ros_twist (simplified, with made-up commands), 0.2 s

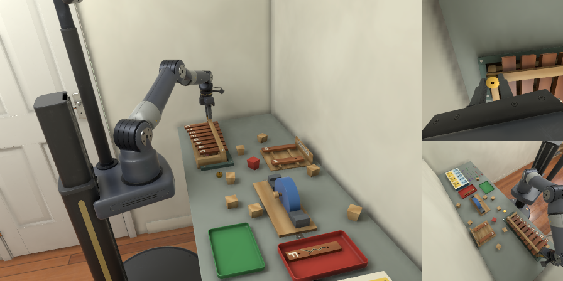R 525 457 86, 0 0 -100, -6 -100 0, 27. Base. Camera -16 -1040 737, 30 84 -45, 92 -38 -9

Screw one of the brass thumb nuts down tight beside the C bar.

twist: {linear: {x: 0.001, y: -0.001, z: -0.001}, angular: {x: 0.00, y: -0.01, z: -2.06}}
gripper: {position: 0.019}
cmd_vel: {linear: {x: 0.000, y: 0.000}, angular: {z: 0.00}}
